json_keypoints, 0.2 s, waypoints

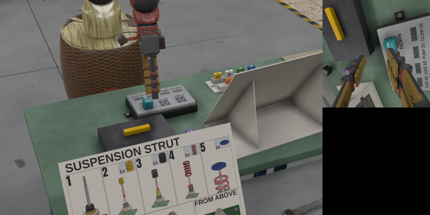R 642 79 935, 26 3 -97, -96 9 -25, 44. Camera 1930 -206 1745, -81 19 -55, 23 97 0
{"arm": {"points": [610.7, 75.3, 1050.8, 672.5, 76.3, 943.1, 611.0, 81.9, 926.8]}}

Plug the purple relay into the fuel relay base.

{"arm": {"points": [615.7, 88.7, 1042.7, 694.6, 84.8, 946.9, 640.5, 108.3, 922.6]}}
